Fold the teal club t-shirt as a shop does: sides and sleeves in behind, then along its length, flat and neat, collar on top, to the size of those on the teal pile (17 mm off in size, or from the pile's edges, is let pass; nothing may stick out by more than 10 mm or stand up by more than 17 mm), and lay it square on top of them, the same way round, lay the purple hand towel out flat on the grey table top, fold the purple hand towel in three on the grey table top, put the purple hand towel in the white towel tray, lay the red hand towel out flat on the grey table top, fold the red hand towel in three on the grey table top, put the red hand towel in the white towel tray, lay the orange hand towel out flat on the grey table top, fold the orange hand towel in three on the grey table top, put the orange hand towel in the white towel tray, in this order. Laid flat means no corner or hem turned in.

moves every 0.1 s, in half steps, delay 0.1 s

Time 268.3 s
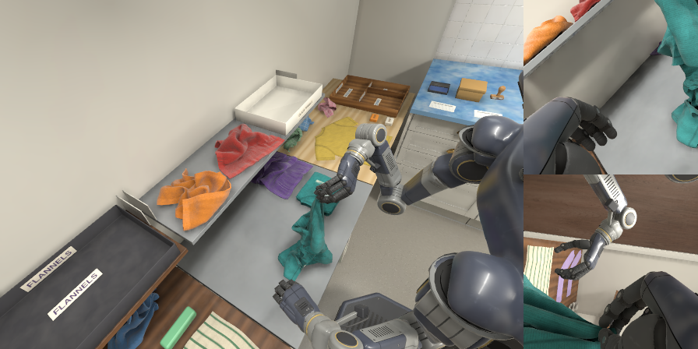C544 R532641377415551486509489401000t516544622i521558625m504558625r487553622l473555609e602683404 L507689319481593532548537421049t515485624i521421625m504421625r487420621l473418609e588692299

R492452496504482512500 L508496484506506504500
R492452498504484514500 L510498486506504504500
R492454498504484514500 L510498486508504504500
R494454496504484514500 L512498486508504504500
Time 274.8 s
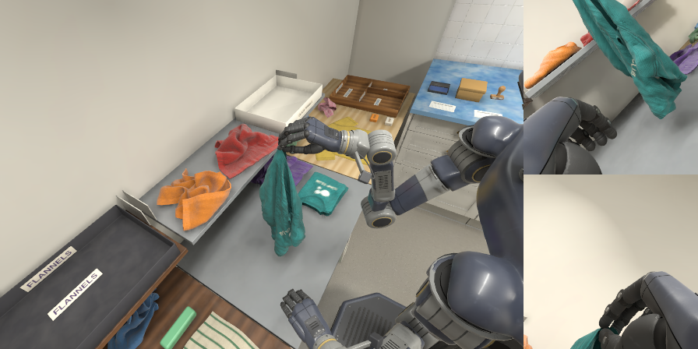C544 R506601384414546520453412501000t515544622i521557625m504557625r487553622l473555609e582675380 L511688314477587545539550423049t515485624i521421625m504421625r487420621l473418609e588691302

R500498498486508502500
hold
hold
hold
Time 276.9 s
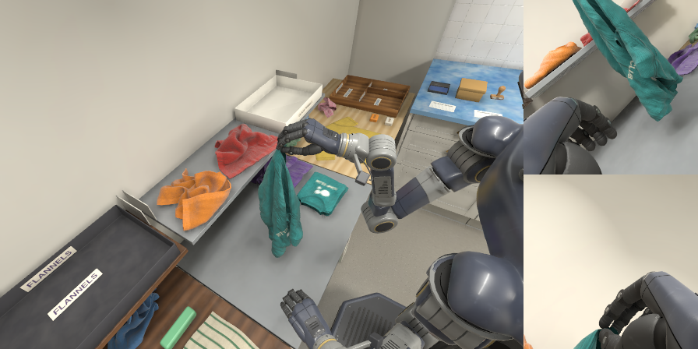C544 R505601383414547521454412511000t515544622i521557625m504557625r487553622l473555609e582674378 L511688314477587545539550423049t515485624i521421625m504421625r487420621l473418609e588691302

R520494522500526500500 L516494518508500504500
R522494524500530500500 L520492522508500504500
R522494524500530500500 L520492522508500504500
R520494524500530500500 L518492522508500504500e520490526
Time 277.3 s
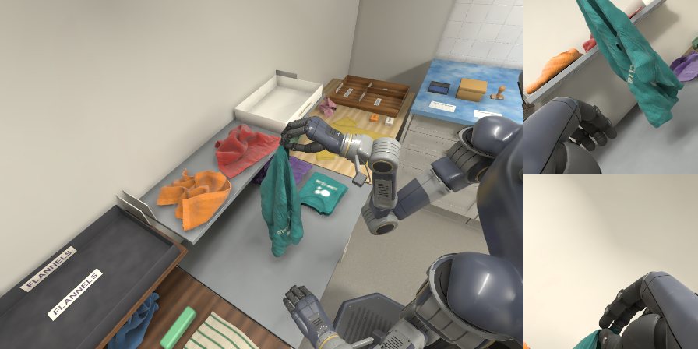C544 R509600389421547538457412520000t515544622i521557625m504557625r487553622l473555609e581673374 L514687319475583550538555426049t515485624i521421625m504421625r487420621l473418609e593689307

R518494524500530500500l500499500 L516494522508500504500e520488526
R518494524502530500500 L516494522508500504500
R520494524502530500500 L518492522508500504500
R520494524500528500500 L520492520508500504500
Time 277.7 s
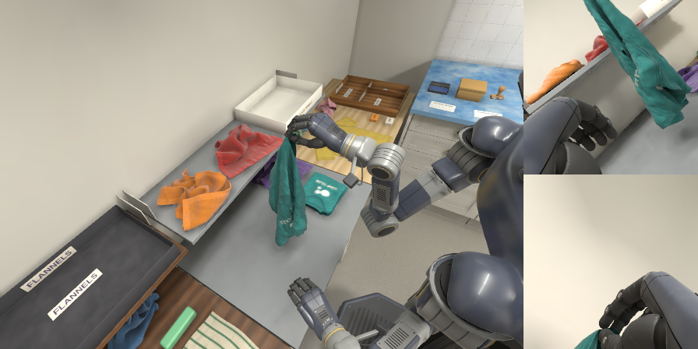C544 R513599394430547554462412528000t515544622i521557625m504557625r487553622l473554609e579672372 L517685323473580554536560429049t515485624i521421625m504421625r487420621l473418609e598686312

R520492524500528502500 L518494520508500504500
R518494526500530500500 L518494522508500504500
R518494526500530500500 L518494522508502504500
R518494524500530500500 L518494520508502504500
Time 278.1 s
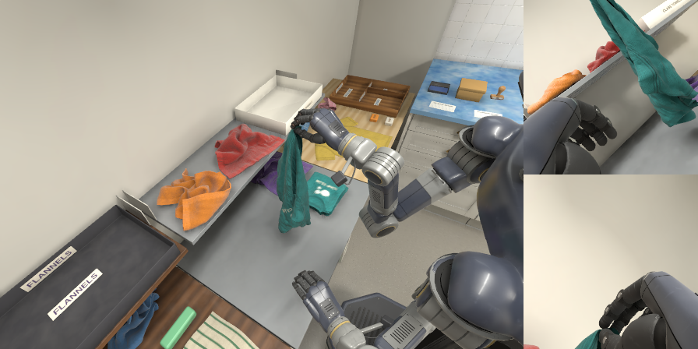C544 R517598401443547568469412536000t515544622i521557625m504557625r487553622l473554609e577670371 L520684328471576559534566433049t515485624i521421625m504421625r487420621l473418609e604682317

R518494524500530500500 L518492520508500504500
R518494524500530500500 L518492522508500504500
R520494526502530500500m500496498 L518494522510500506500
R518494526502530500500 L518494522510500504500e520474526
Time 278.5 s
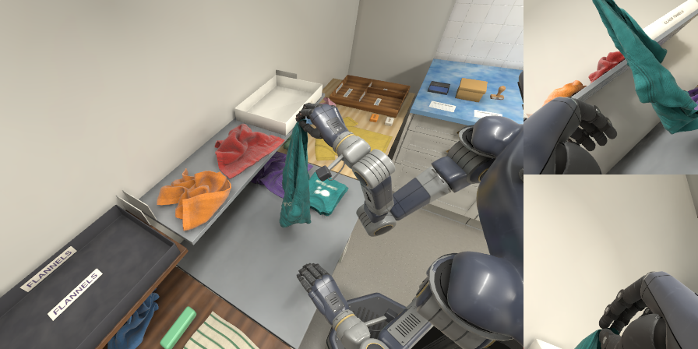C544 R521597407460547579478412542000t515544622i521557625m504557625r487553622l473554609e575667371 L523682333468571563532571437049t515485624i521421625m504421625r487420621l473418609e609678321

R518494526500530500500 L518494522508500504500e518476524
R518494526500528500500t502509497 L518494520508500504500
R516494524500526500500 L516494518508500504500
R510496514500518500500 L510494512
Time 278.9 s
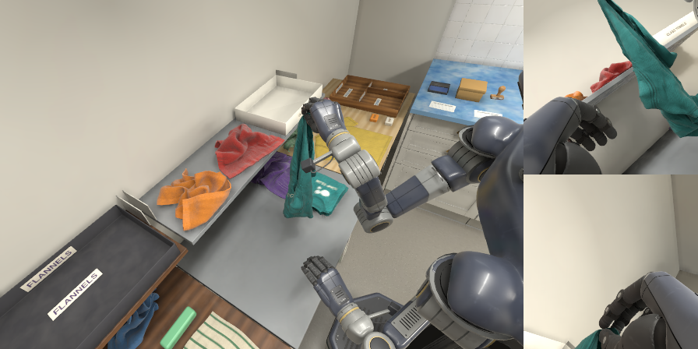C544 R525596413479547586488412545000t515544622i521557625m504557625r487553622l473554609e572664373 L527681338466565568530576442049t515485624i521421625m504421625r487420621l473418609e613672325

R506498504i499491497
hold
hold
Rt502510496i500491497r500499500
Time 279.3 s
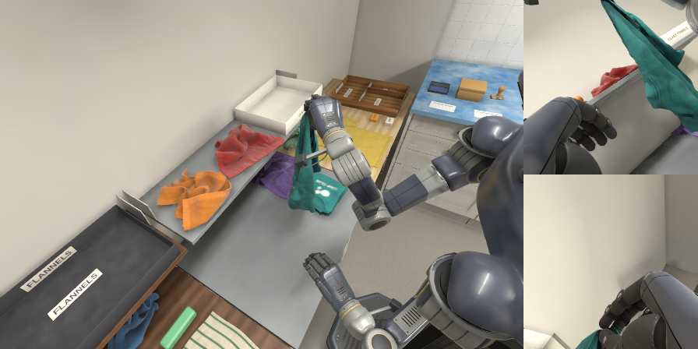C544 R526596414483547587490412546000t515544622i520557625m504557625r487553622l473554609e572663373 L527680339466564568529577443049t515485624i521421625m504421625r487420621l473418609e614672325

hold
hold
hold
hold
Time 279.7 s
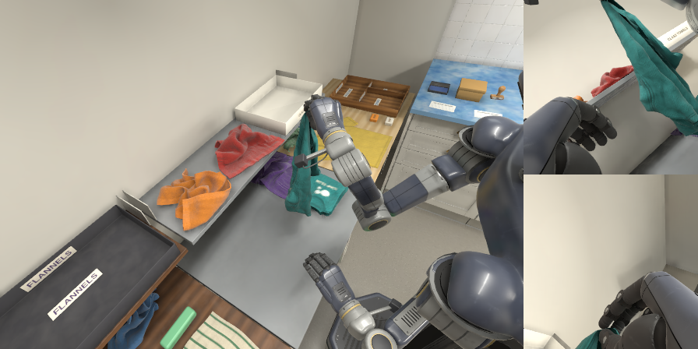C544 R526596414483547587490412546000t515544622i521557625m504557625r487552622l473554609e572663373 L527680339466564568529576443049t515485624i521421625m504421625r487420621l473418609e614672325

hold
hold
hold
hold
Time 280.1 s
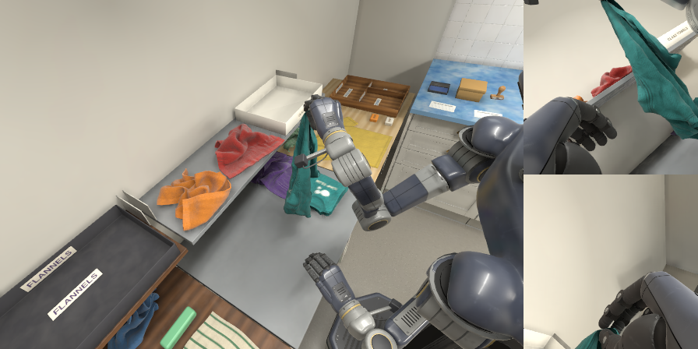C544 R526596414483547587490412546000t515544622i521557625m504557625r487552622l473554609e572663373 L527680339466564568529576443049t515485624i521421625m504421625r487420621l473418609e614672325

hold
hold
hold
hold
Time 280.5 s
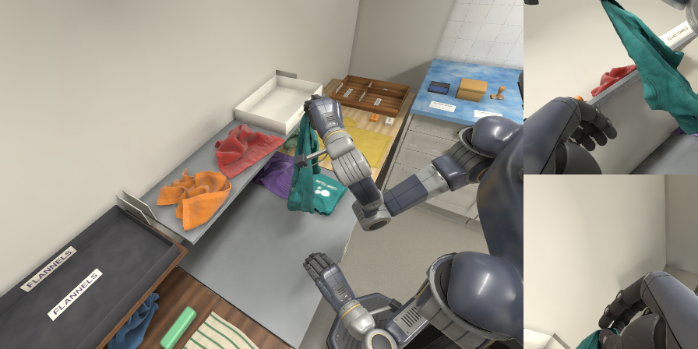C544 R526596414483547587490412546000t515544622i521557625m504557625r487552622l473554609e572663373 L527680339466564568529576443049t515485624i521421625m504421625r487420621l473418609e614672325

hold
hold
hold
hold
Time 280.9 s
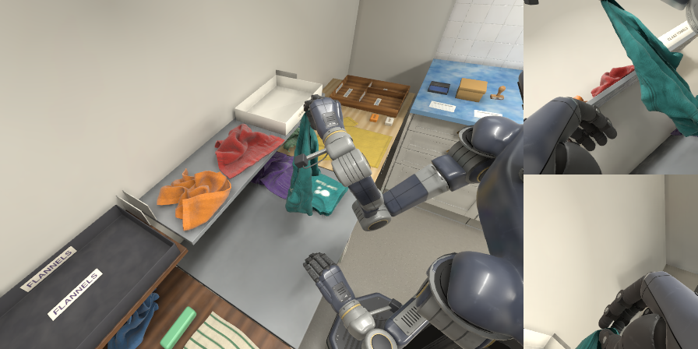C544 R526596414483547587490412546000t515544622i521557625m504557625r487552622l473554609e572663373 L527680339466564568529576443049t515485624i521421625m504421625r487420621l473418609e614672325

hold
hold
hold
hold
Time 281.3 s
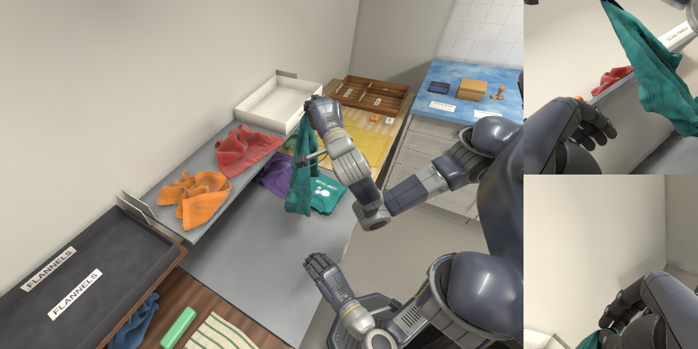C544 R526596414483547587490412546000t515544622i521557625m504557625r487552622l473554609e572663373 L527680339466564568529576443049t515485624i521421625m504421625r487420621l473418609e614672325

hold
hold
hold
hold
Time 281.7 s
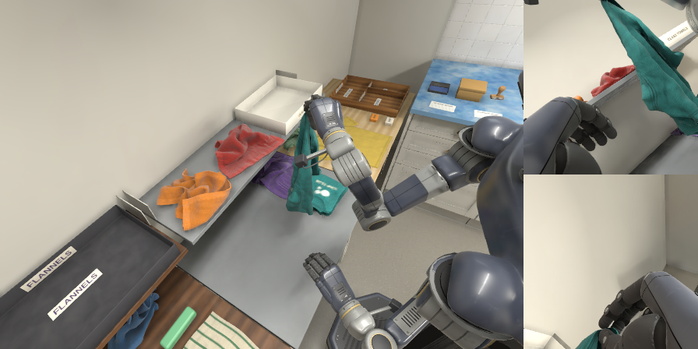C544 R526596414483547587490412546000t515544622i521557625m504557625r487552622l473554609e572663373 L527680339466564568529576443049t515485624i521421625m504421625r487420621l473418609e614672325

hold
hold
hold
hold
